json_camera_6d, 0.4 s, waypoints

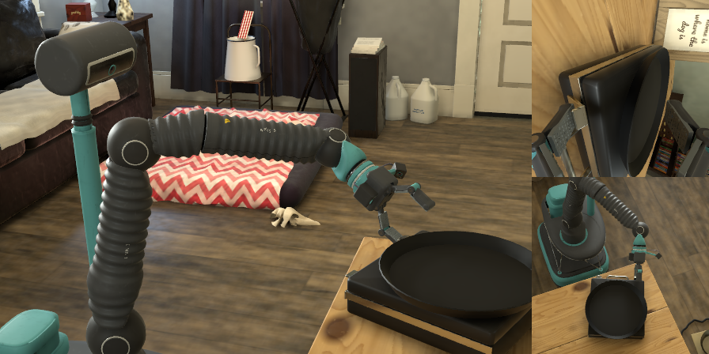R 286 95 1442, 66 66 -35, 35 -69 -63, 96. Camera 712, -3 -93 -37
{"arm": {"position": [0.286, 0.095, 1.442], "rotation": [0.661, -0.296, 0.689, 0.349, -0.692, -0.632], "gripper": 0.096}}

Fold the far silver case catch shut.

{"arm": {"position": [0.292, 0.094, 1.436], "rotation": [0.661, -0.296, 0.689, 0.347, -0.694, -0.631], "gripper": 0.096}}
